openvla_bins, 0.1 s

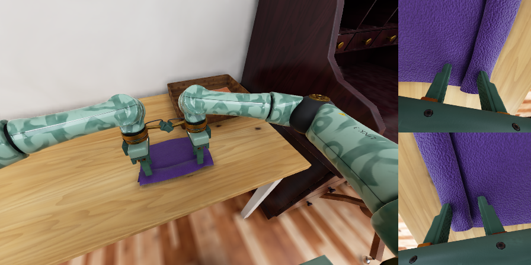R -4 85 517, 5 82 56, -30 -53 79, 40. L -172 116 485, 6 82 57, 29 53 -80, 40. Base. Head -14 46. Camera 1239, 0 -70 -72

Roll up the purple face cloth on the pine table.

128 127 128 132 127 129 93 128 128 128 133 127 129 93 128 128 128 128 128
